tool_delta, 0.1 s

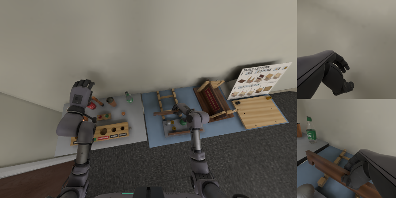R 201 758 216, -37 93 -6, -23 -3 97, 5, tips 16 35 124, 21 56 125, 5 54 125, -11 52 122, -29 50 109. L -316 480 269, -17 62 76, -30 70 -64, 36, tips 15 -22 124, 23 -72 125, 5 -72 125, -13 -72 122, -34 -73 109. Base. Head 0 67. Camera 865, 0 92 39, 100 0 0

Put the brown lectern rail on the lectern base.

R498501493499500501495t506544474i498475487m500488493r501493496l500498500 L500500500500500500501t500500500i500500500m500500500r500500500l500500500 B500500500 E501500
